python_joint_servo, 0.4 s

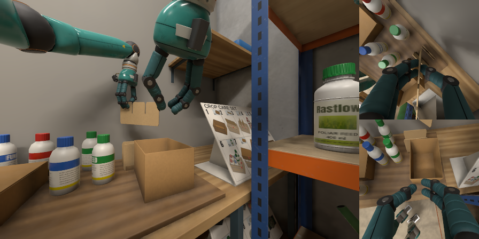R joints 115 29 -56 115 72 -88 150, 394 147 230, 37 44 -82, 77 -64 0, 8, tips 0 -13 145, 12 12 147, -12 12 147. L joints 118 75 -74 58 -86 110 15, 571 444 260, -3 7 -100, 100 9 -2, 0, tips 0 9 145, 12 -7 147, -12 -6 146. Torso joints 415. Base. Head 23 0. Camera 183 35 198, 92 39 0, 39 -92 0
right.servo_j([2.005, 0.499, -0.970, 2.015, 1.248, -1.544, 2.618])
right.gripper.move(0.008)
right.move_thumb(0.000, -0.013, 0.145)
right.move_index(0.012, 0.012, 0.147)
right.move_middle(-0.012, 0.012, 0.147)
left.servo_j([2.065, 1.316, -1.295, 1.018, -1.498, 1.925, 0.257])
left.gripper.move(0.000)
left.move_thumb(0.000, 0.009, 0.145)
left.move_index(0.012, -0.007, 0.147)
left.move_middle(-0.012, -0.006, 0.146)
torso.move(0.415)
base.move(0.000, 0.000, 0.000)
head.move(0.397, 0.001)

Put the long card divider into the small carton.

right.servo_j([2.012, 0.499, -0.967, 2.015, 1.251, -1.548, 2.619])
right.move_index(0.012, 0.012, 0.146)
right.move_middle(-0.012, 0.012, 0.146)
left.servo_j([2.102, 1.317, -1.314, 1.239, -1.421, 1.901, 0.182])
left.gripper.move(0.001)
left.move_thumb(0.000, 0.002, 0.142)
left.move_index(0.012, -0.001, 0.144)
left.move_middle(-0.012, 0.000, 0.143)
torso.move(0.414)
